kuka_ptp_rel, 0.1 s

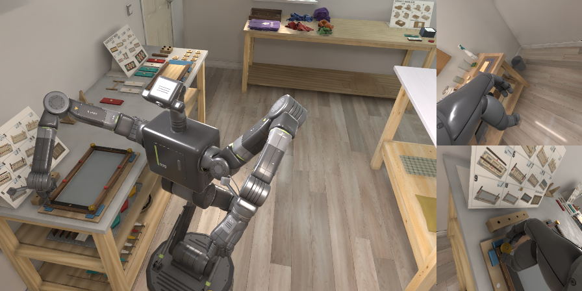R joints -46 135 19 102 98 -84 156, 388 -451 59, 0 -1 -100, -49 -87 1, 18, tips 14 30 124, 24 63 125, 6 62 125, -10 43 56, -22 42 51. L joints 22 147 -27 120 -20 37 146, 332 394 271, 0 0 -100, -95 30 0, 46, tips 15 -16 124, 24 -77 125, 6 -77 125, -10 -40 66, -22 -39 60. Torso joints 296. Base. Camera 832 674 1119, -68 -40 -62, -52 85 1

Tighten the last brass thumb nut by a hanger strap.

R: PTP_REL {A1 0.04, A2 -0.03, A3 -0.06, A4 0.18, A5 -0.28, A6 0.13, A7 -0.22}
R: GRIP(3.7)
R: SET_thumb({thumb_x -1.5, thumb_y -9.4, thumb_z 2.9})
R: SET_index({index_x 0.8, index_y 4.9, index_z 1.4})
R: SET_middle({middle_x 0.1, middle_y 3.7, middle_z 1.2})
L: GRIP(46.0)
